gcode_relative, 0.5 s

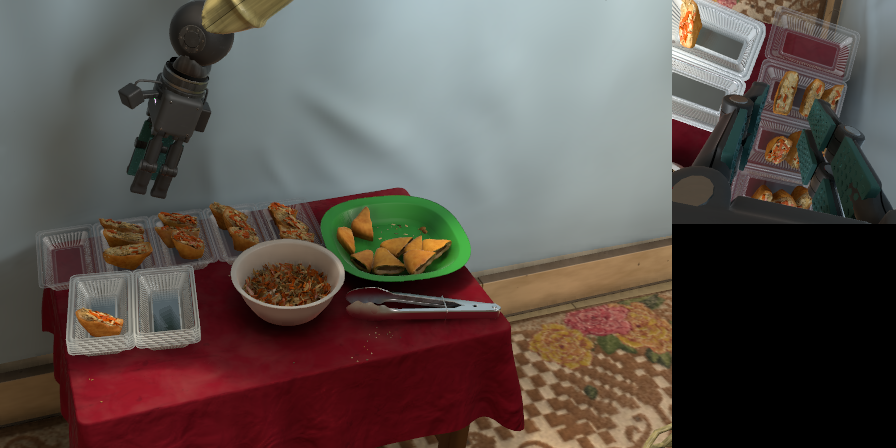R 1006 -12 592, 28 24 -93, 66 -75 1, 38. Camera 313 907 1295, 32 -76 -57, -91 -42 4

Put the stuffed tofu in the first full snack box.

M2
